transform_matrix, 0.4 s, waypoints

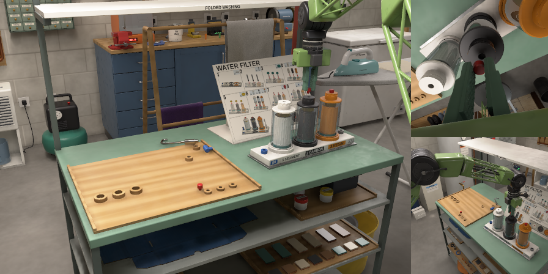R 952 -159 215, -1 0 -100, -8 -100 0, 15. Base. Camera -224 540 592, 89 -26 -38, -28 -96 0
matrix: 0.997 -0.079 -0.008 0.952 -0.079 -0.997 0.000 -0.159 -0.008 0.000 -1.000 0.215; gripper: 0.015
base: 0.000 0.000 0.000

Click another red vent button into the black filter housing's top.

matrix: 0.997 -0.083 0.000 0.954 -0.083 -0.997 0.000 -0.164 0.000 0.000 -1.000 0.208; gripper: 0.000
base: 0.000 0.000 0.001
